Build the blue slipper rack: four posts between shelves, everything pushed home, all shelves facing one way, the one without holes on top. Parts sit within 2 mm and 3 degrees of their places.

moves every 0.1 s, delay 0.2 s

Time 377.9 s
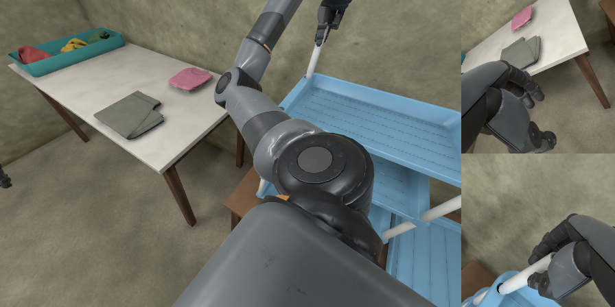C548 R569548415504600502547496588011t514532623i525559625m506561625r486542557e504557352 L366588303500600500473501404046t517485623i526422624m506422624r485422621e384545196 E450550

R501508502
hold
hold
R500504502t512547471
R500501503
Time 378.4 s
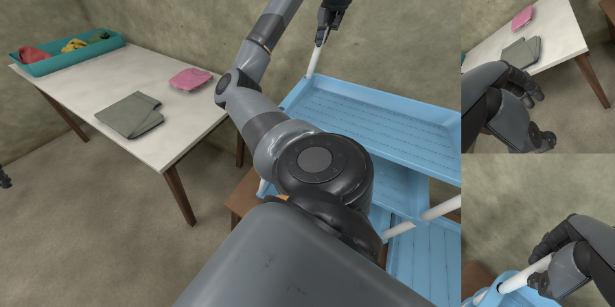C548 R569548415504600503547496588011t514532623i525559625m506561625r486542557e504557352 L366588303500600501473501404046t517485623i526422624m506422624r485422621e385545196 E450550

R499500504
R498499503
R498500501
R499501500
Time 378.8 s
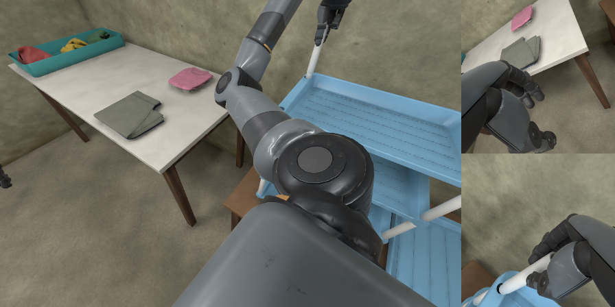C548 R568548415504600502547497588011t516532623i525559625m506561624r486542557e504556352 L366588303500600500473500404046t517485623i526422624m506422624r485422621e384545195 E450550

R499503500
R500505500
R500506500
R500505500
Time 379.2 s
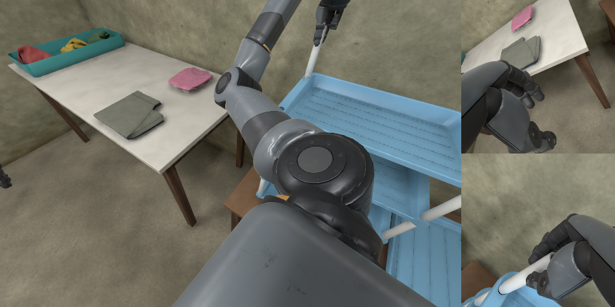C548 R568549415504600502547497588011t516532623i525559625m506561624r486542557e503557352 L366588303500600500473500404046t517485623i526422624m506422624r485422621e384545196 E450550

hold
hold
hold
R501502499501500500500t505527490i499485495m500485493
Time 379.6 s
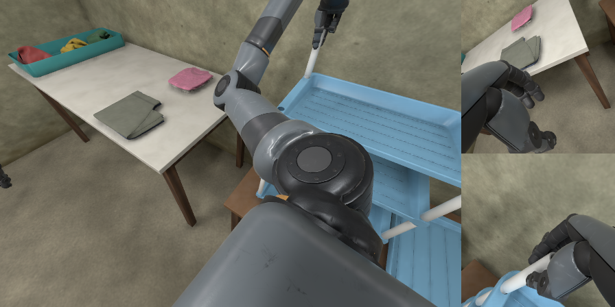C548 R568551415504600502547497588011t516532623i525559625m506561624r486542557e503558351 L366588303500600500473500404046t517485623i526422624m506422624r485422621e384545196 E450550

R501504498t499500500i500499500m500499500
R500504499t500499500i500501500m500501500
R500504500501500500500t500499500m500502500
R500508500503500500500t500500499i500502499m500502499
R500512499504500499500t500499499i500502499m500502499
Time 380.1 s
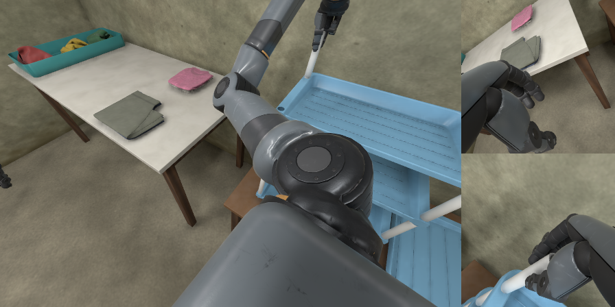C548 R568552415504600503547496588016t516529623i525561625m506562625r486542557e502560351 L366588303500600500473500404046t517485623i526422624m506422624r485422621e384545196 E450550

R501515499505500498500t501493500i501510500m500508500r500499504
R501516500507500497500t501487500i501514500m500514500r500499505
R501515500506500497500t501490501i501512500m500511500r500499505
R500514500505500498500m500505500r500499505
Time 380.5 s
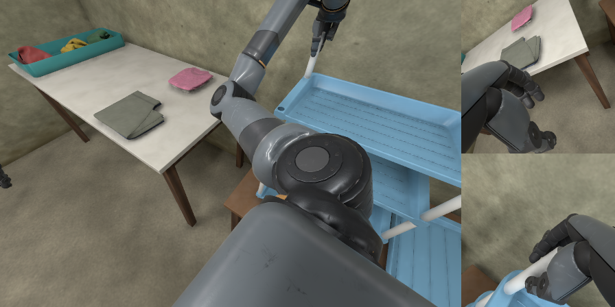C548 R568558415506599510547489588026t516525623i525567625m506568624r487542559e499567348 L366588303500600500473500404046t517485623i526422624m506422624r485422621e384545196 E450550

R500514499r500499505
R500514499
R500515500t500501500
R501518502
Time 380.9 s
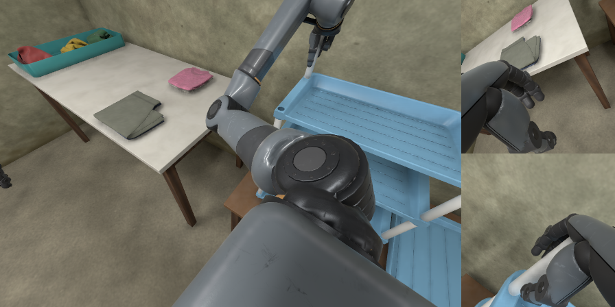C548 R568562415509598517547481586043t517517624i526576625m506576625r487540565e498572346 L366588303500600500473501404046t517485623i526422624m506422624r485422621e384545196 E450550

R501519504
hold
hold
R500504503
